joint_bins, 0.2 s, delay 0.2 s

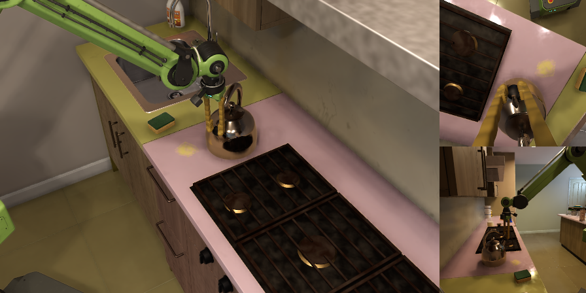R joints 44 43 131 3 87 -42, 633 -544 153, 6 0 -100, 3 100 1, 20. Torso joints 334. Camera -350 -1025 1069, 67 32 -67, 42 -91 -1

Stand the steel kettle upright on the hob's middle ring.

126 118 124 125 116 129 133 128
